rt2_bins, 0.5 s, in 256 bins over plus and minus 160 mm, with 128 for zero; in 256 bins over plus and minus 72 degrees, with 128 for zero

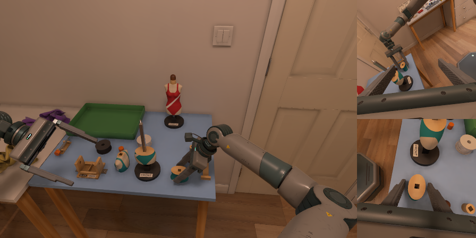R 622 -288 33, 15 52 -84, 96 -28 0, 65. L 544 16 242, -24 -85 -46, -84 42 -34, 128. Base. Camera 81 -215 719, 79 -11 -60, -14 -99 -1

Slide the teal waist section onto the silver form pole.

0 128 128 128 128 128 128 205 128 128 128 128 128 128 0 128 128 128
